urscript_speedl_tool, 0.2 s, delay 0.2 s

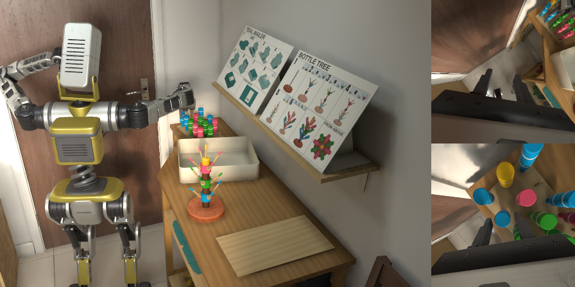R -159 944 2084, 1 96 30, 100 0 -2, 48. L -629 665 1774, 21 88 43, 90 0 -44, 46. Base. Camera 1047, 1 47 88, 100 -1 0

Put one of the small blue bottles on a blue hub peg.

speedl(in_tool([-0.001, -0.001, 0.006, 0.00, 0.00, 0.00]), a=5) # right
rq_move(145) # right
speedl(in_tool([0.000, 0.000, 0.000, 0.00, 0.00, 0.00]), a=5) # left
rq_move(147) # left
set_base([0.000, 0.000, 0.00])
